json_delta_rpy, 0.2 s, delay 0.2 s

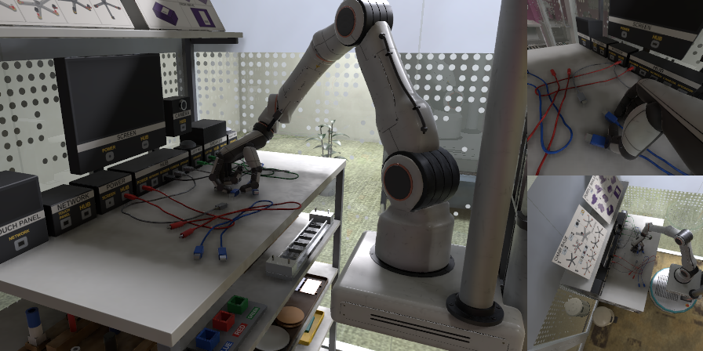R 549 -135 -2, -20 40 -89, 90 44 0, 8, tips 25 46 154, 25 88 156, 9 61 105, -14 57 94, -31 55 85. Base. Camera 2 884 415, 39 -87 -30, -91 -41 -1

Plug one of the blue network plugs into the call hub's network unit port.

{"arm": {"grip": 0.00, "index": {"index_x": 0.0, "index_y": -2.0, "index_z": -0.2}}}
